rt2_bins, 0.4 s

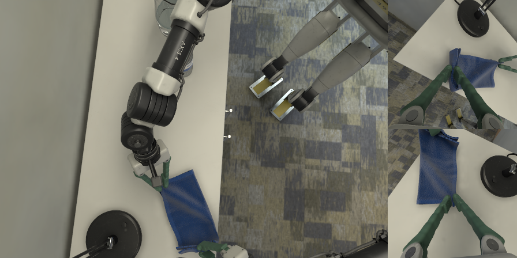R 850 -28 52, 26 51 -82, 96 -20 19, 5. L 872 194 64, 38 -44 -81, -39 -88 29, 4. Camera 741 -12 859, -9 -10 -99, -76 65 1

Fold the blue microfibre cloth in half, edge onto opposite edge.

0 130 129 117 128 128 128 241 128 128 128 128 128 128 250
